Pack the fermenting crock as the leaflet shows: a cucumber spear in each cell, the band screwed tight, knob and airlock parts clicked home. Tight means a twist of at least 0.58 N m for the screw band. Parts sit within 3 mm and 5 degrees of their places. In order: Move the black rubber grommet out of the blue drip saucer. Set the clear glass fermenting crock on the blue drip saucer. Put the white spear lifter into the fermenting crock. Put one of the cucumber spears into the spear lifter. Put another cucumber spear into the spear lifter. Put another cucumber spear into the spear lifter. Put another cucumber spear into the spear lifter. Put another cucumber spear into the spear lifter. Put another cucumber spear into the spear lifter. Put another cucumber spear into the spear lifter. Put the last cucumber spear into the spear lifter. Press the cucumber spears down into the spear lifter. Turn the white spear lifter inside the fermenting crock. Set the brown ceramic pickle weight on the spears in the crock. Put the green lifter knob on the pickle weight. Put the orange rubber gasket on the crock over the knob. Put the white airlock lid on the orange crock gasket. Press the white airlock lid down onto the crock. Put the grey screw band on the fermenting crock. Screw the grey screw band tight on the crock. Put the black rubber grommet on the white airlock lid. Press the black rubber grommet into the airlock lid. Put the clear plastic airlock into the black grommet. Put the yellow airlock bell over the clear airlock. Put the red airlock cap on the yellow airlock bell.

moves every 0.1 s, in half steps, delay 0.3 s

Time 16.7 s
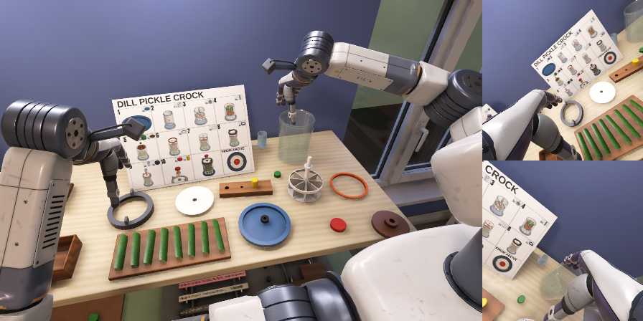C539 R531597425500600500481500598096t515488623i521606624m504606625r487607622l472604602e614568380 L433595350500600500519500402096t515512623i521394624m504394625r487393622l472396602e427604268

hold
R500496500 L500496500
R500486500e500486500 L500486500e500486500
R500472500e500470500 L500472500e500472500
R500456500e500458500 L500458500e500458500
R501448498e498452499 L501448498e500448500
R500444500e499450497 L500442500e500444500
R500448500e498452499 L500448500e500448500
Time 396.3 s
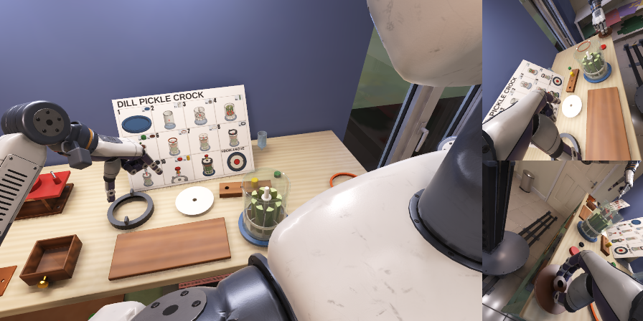C539 R600648365500600500402500481024t514524624i523564625m505562625r490543556l478542551e674558325 L438603356500600500430500428072t516512623i515395624m506456574r490460566l479461560e406588268

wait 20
R492488500500498500500
R481474502500496500500
R461454501500492500500
R440436502500488500500
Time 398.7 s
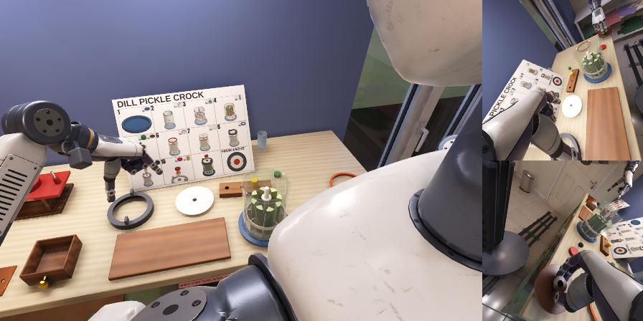C539 R600647365500600500402500481024t514524624i523564625m505562625r490543556l478542551e674558324 L438603356500600500430500428072t516512623i515395624m506456574r490460566l479461560e406588268

R419420501500484500500
R409412502500482500500
R405408501500482500500
R404406503498482500500
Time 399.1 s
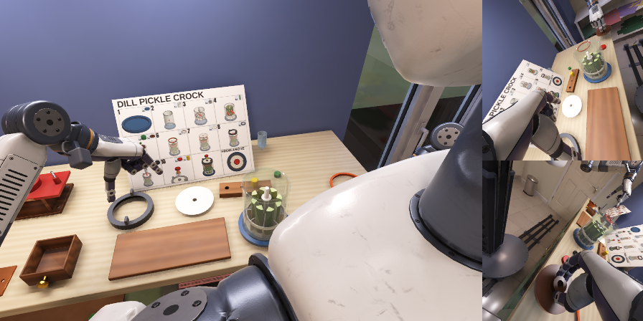C539 R591637365500600500403500475024t514524624i523564625m505562625r490543556l478542551e674559327 L438603356500600500430500428072t516512623i515395624m506456574r490460566l479461560e406588268

R403408501498480500500
R399412502498480501500e432522619
R388424501500480502500t501529490e411512626
R380438501500480500500e390504630
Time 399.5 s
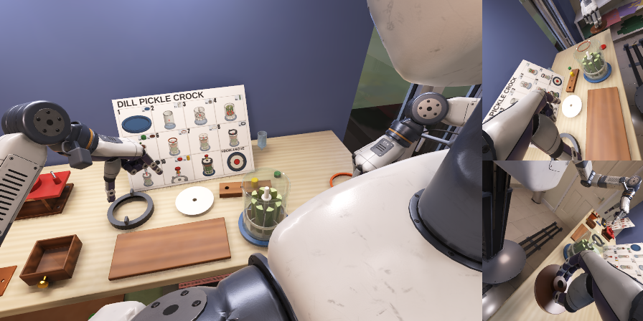C539 R573619365501600499407501463024t514524624i523564625m505562625r490543556l478542551e669565342 L438603356500600500430500428072t516512623i515395624m506456574r490460566l479461560e406588268

R374460502500480500500e378508620
R368474503500480500500e367502607
R366490502500480502500e361500589
R368496501500482502500
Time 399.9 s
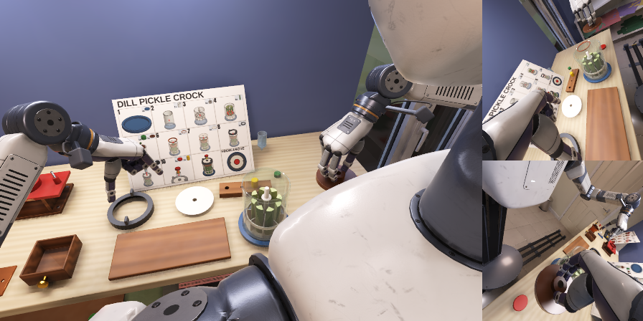C539 R547604366501600499414500449024t512524624i523563625m505563625r490543556l478542551e646569372 L438603356500600500430500428072t516512623i515395624m506456574r490460566l479461560e406589268

R379500499500484502500t505529491i498485495
R395502499500486500500
R432512502500490502500
R468520503
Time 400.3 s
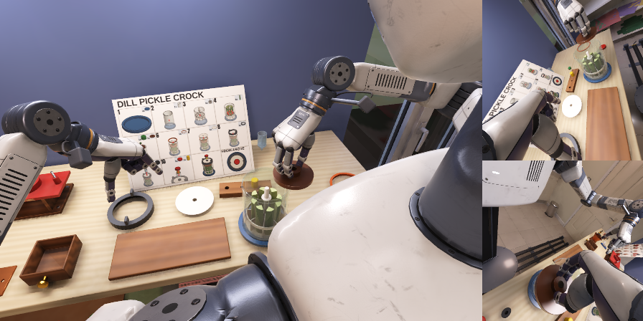C539 R525603366501600499420500439024t511524624i523563625m505563625r490543556l478542551e625569385 L438603356500600500430500428072t516512623i515395624m506456574r490460566l479461560e406588268

R494518501
hold
hold
hold
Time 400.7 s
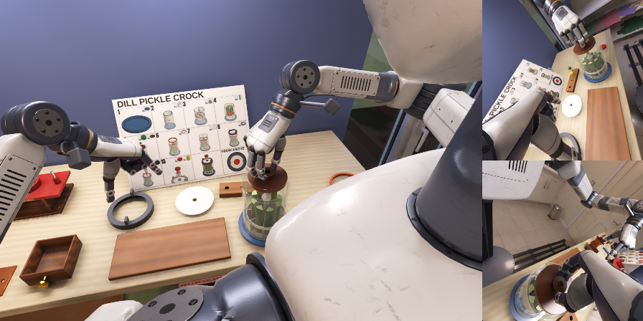C539 R512605366501600498424500435024t512524624i523563625m505562625r490543556l478542551e608571390 L438603356500600500430500428072t516512623i515395624m506456574r490460566l479461560e406588268

hold
hold
hold
hold
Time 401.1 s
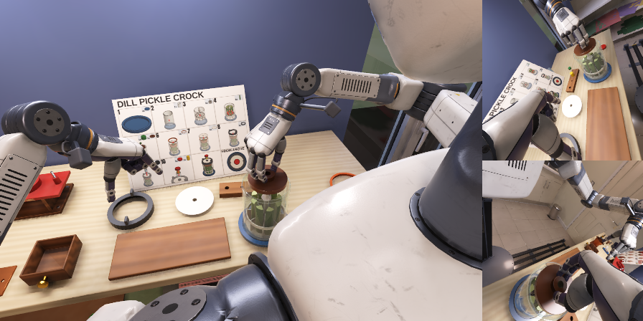C539 R512606366500600498424499435024t513524624i523563625m505562625r490543556l478542551e608572390 L438603356500600500430500428072t516512623i515395624m506456574r490460566l479461560e406588268

hold
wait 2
Rt505529490
hold
hold
